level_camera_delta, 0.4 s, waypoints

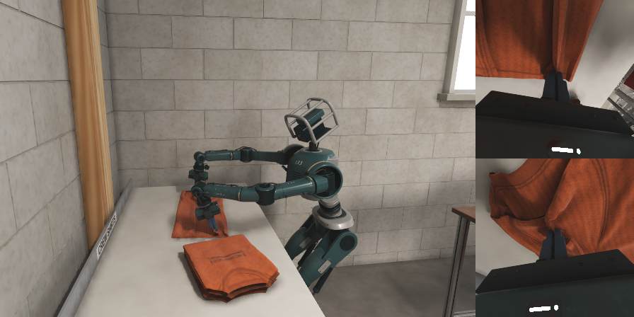R -247 670 1974, -9 100 -2, 95 8 -30, 3. L -105 690 1468, 33 94 3, 94 -33 8, 2. Base. Camera 1527, 0 23 97, 100 0 0

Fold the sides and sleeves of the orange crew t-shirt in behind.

R486512505500497508497 L504505500500500500498 B501500500
